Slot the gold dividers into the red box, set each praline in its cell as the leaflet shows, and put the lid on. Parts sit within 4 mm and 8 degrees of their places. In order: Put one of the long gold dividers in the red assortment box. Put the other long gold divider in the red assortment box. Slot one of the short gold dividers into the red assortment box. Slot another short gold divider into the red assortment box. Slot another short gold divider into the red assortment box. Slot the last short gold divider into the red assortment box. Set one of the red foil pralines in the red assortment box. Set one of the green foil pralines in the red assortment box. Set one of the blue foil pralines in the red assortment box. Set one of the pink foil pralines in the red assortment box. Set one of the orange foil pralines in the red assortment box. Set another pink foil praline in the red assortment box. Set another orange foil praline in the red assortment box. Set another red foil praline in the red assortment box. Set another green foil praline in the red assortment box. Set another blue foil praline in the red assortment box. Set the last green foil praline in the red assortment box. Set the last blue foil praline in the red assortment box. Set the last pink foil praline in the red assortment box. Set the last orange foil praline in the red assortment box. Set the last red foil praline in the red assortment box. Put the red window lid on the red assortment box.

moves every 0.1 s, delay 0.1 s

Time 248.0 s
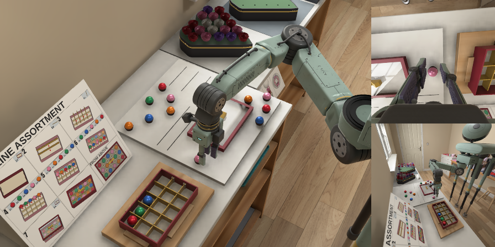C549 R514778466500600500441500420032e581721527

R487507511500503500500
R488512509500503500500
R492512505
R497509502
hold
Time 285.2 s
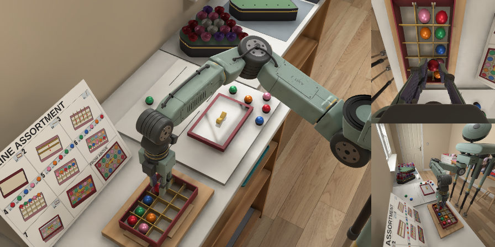C549 R480769432500600500415500553026e543708496

R500516488
R500516495
R500512499
R500507500
R500503501
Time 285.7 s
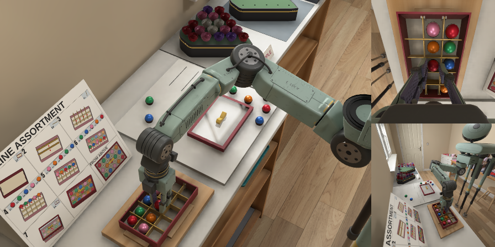C549 R480777425500600500415500553026e540712493

hold
hold
hold
R500500500500500500510
R500500500500500500506
hold
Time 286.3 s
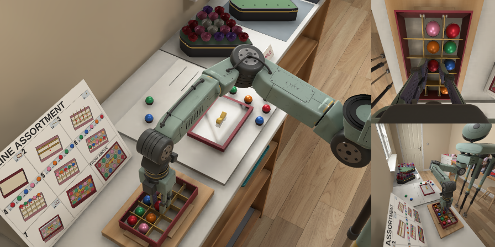C549 R480778425500600500415500553026e540712493

hold
R500497500
R500491500
R499486504
R498486511e506491504
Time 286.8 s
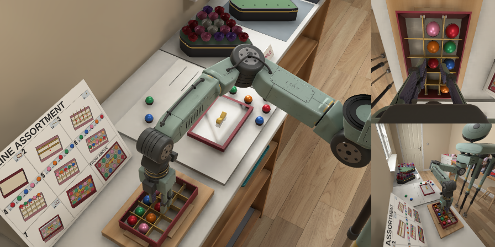C549 R480776425500600500415500553032e540712493

R496489524e510492510
R494493538500501500500
R492496548500502500500
R491498553500503500500
R491499555501503500500e517501519
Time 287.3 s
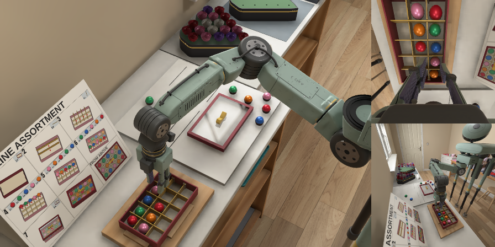C549 R478771440500600500416500554032e546710500

R491500554501503500500e515500516
R491500554500503500500e514502515
R491500554500503500500e513502513
R491501553501503500500
R491500554501503500500
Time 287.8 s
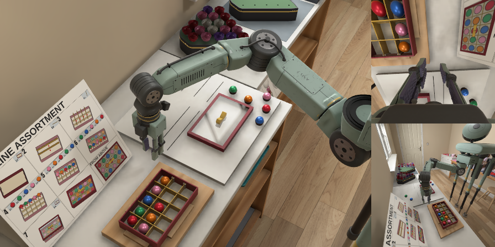C549 R473770469500600499419501559032e554711509

R491500553500503500500
R491500555500503501500e505504506
R491500552501503501500e501500502
R491500554501503500500
R491501552501502500500
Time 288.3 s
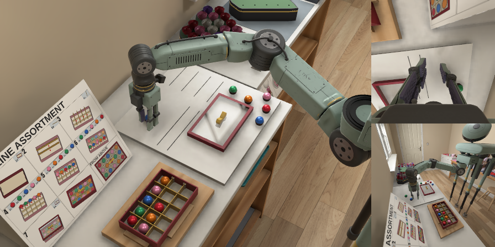C549 R468770499500600499423500563032e557714513

R491502554501502501500
R492504548501502501500
R493507539
R494511527501501500500
R496514516
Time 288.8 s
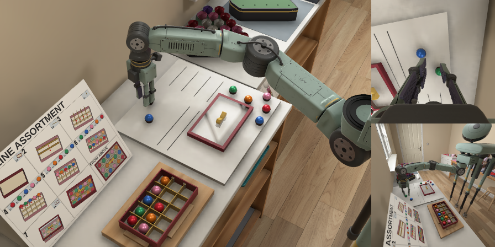C549 R464772525500600499425501566032e553719510

R497513507
R499510502e502502501
R500505500e502498501
hold
hold
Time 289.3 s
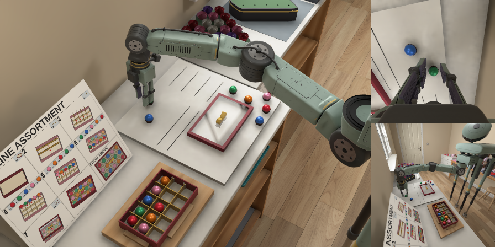C549 R463778530500600500425500566032e551721509

hold
R504501505500501500506
R508503510500502500500
R510508512500502500500
R509512511500502500500
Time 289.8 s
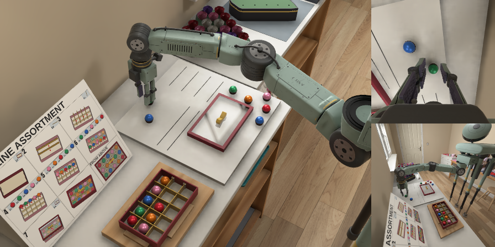C549 R465778532500600500426500568037e552721510

R506512507500502500500
R502509502
hold
hold
hold
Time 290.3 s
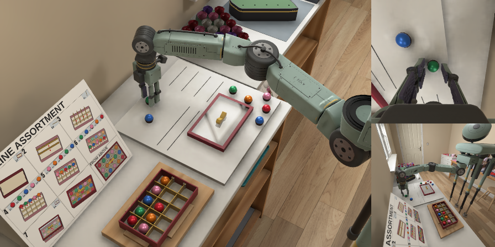C549 R467783535500600500428500569038e555724513

R500500501
R501500502
hold
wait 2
R500500500500500500486
hold
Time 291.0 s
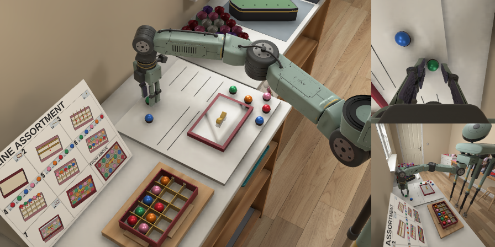C549 R468783535500600500428500569038e555724513

hold
hold
hold
hold
R500497500500500500497
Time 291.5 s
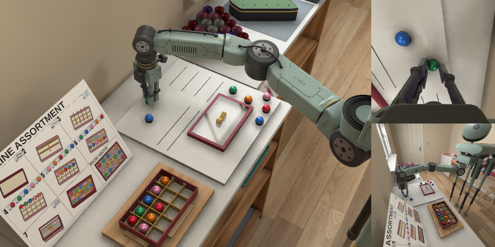C549 R468783535500600500428500569027e555724513

R500490500
R500482498
R501477495
R502477489e503484500
R503480483500499500500
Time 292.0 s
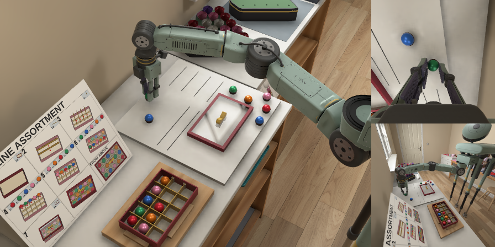C549 R468777534500600500428500569026e556721513

R504484476
R506488470499498500500
R507491462499498500500
R508495456500497499500
R508498451500497499500e506492502
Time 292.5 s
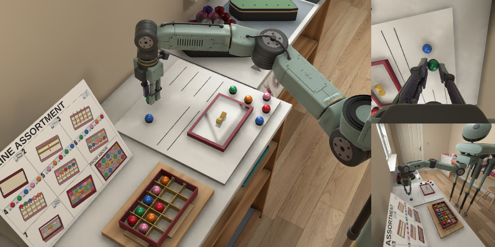C549 R470769520499600500426499567026e561714515

R509500447499496500500e505491501
R510500446499496500500e503494500
R510500445499496499500e498495497
R510500444499497499500e495495495
R510500443499497500500e493494493
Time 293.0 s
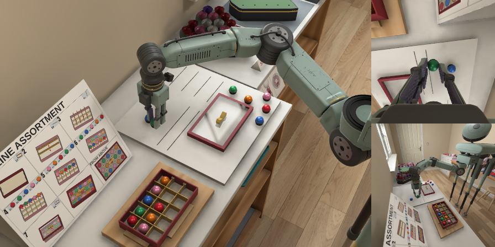C549 R475768492500600501422499562026e563710516

R510500444499496500500
R509500445499496499500
R509500446499496499500e485497487
R510500445499496500500e484495485
R510501445500497500500e483496483
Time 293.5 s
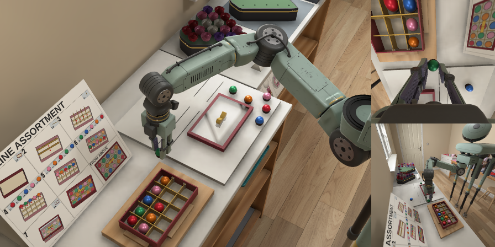C549 R480768463500600500418500557026e557708510

R509503449500497500500e482498482
R508506456e484500484
R507509463e486502486
R504513477e490505491
R502516489e494507496
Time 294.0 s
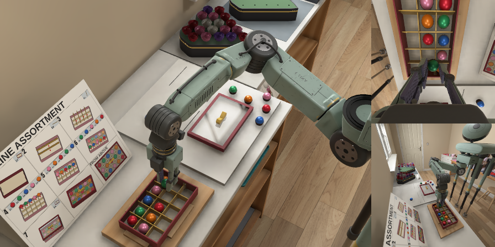C549 R485770437500600501415499553026e548707501

R501516495e497508500
R500512499e499505501
R500508500
hold
hold
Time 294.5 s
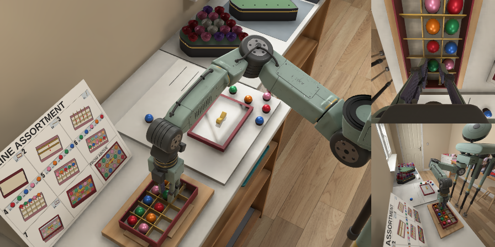C549 R486778434500600500415500553026e546710500

hold
R500500500500499500506
hold
R500500500500500500500
hold
